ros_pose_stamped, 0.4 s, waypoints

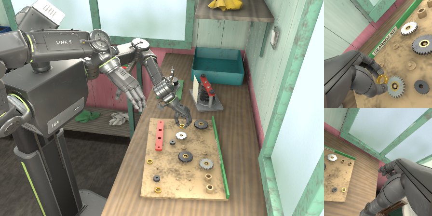R 424 8 416, 0 0 -100, 100 0 0, 81, tips 13 -10 103, 18 89 104, 3 90 105, -11 90 102, -24 88 86. L 470 350 95, 1 0 -100, -97 -23 -1, 19, tips 12 -23 104, 20 -54 106, 5 -55 105, -8 -36 47, -18 -35 42. Base. Camera 836 -567 883, -38 73 -57, 89 46 0
right_pose: {position: {x: 0.4244, y: 0.0078, z: 0.4163}, orientation: {x: -0.707, y: -0.707, z: 0.002, w: 0.001}}
right_gripper: {position: 0.0806}
right_thumb: {thumb_x: 0.0125, thumb_y: -0.0104, thumb_z: 0.1033}
right_index: {index_x: 0.0178, index_y: 0.0890, index_z: 0.1043}
right_middle: {middle_x: 0.0033, middle_y: 0.0896, middle_z: 0.1053}
right_ring: {ring_x: -0.0106, ring_y: 0.0899, ring_z: 0.1022}
right_little: {little_x: -0.0237, little_y: 0.0878, little_z: 0.0858}
left_pose: {position: {x: 0.4699, y: 0.3499, z: 0.0946}, orientation: {x: -0.785, y: 0.619, z: -0.003, w: 0.001}}
left_gripper: {position: 0.0194}
left_thumb: {thumb_x: 0.0123, thumb_y: -0.0228, thumb_z: 0.1045}
left_index: {index_x: 0.0196, index_y: -0.0544, index_z: 0.1056}
left_middle: {middle_x: 0.0053, middle_y: -0.0552, middle_z: 0.1051}
left_ring: {ring_x: -0.0085, ring_y: -0.0361, ring_z: 0.0469}
left_little: {little_x: -0.0184, little_y: -0.0354, little_z: 0.0424}
base: {forward: 0.0000, left: 0.0000, turn_left: 0.000}

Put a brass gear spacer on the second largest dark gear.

right_pose: {position: {x: 0.4243, y: 0.0076, z: 0.4164}, orientation: {x: -0.707, y: -0.707, z: 0.001, w: 0.000}}
left_pose: {position: {x: 0.4094, y: 0.4520, z: 0.1128}, orientation: {x: -0.793, y: 0.609, z: 0.001, w: 0.002}}
left_gripper: {position: 0.0048}
left_thumb: {thumb_x: 0.0133, thumb_y: -0.0287, thumb_z: 0.1035}
left_index: {index_x: 0.0197, index_y: -0.0509, index_z: 0.1046}
left_middle: {middle_x: 0.0053, middle_y: -0.0522, middle_z: 0.1041}
left_ring: {ring_x: -0.0085, ring_y: -0.0361, ring_z: 0.0479}
left_little: {little_x: -0.0184, little_y: -0.0349, little_z: 0.0434}
base: {forward: 0.0001, left: 0.0000, turn_left: 0.000}
